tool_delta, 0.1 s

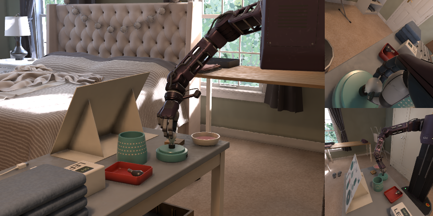R 29 428 1468, 1 100 0, -39 0 -92, 24, tips 12 19 104, 20 57 105, 4 55 105, -8 34 49, -18 33 45. Base. Camera 516, 0 22 98, 100 1 0

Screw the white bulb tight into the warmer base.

R501501502500500557485t501512498i499497499m501496499r500500499l500500499 B500500500
